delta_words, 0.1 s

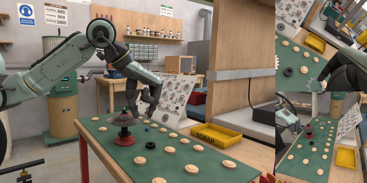R 19 159 532, 0 100 2, 93 -1 37, 15, tips 19 33 149, 21 80 150, 8 54 75, -14 51 67. Base. Camera 340, 0 18 98, 100 0 0

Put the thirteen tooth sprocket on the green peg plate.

R right 19 down 10 near 44 tipaway 0 close 14t502520495i503480494m500500501r500499500 B500500500
